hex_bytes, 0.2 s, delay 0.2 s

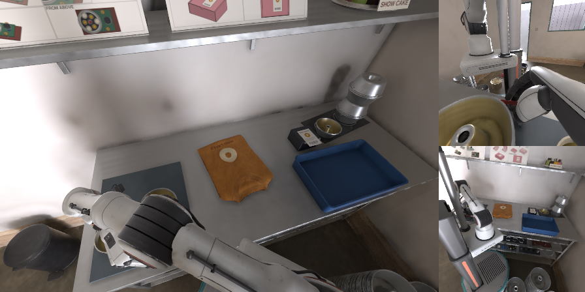R -211 716 137, 63 77 9, 35 -18 -92, 7, tips 21 51 176, 33 80 177, 10 79 179, -14 61 79, -31 59 72. Base. Head 26 50. Camera 1645, 0 77 64, 100 0 0

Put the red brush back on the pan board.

79A7E1883800800800FFF800800800800800800800800800800800800800800800800800800800800
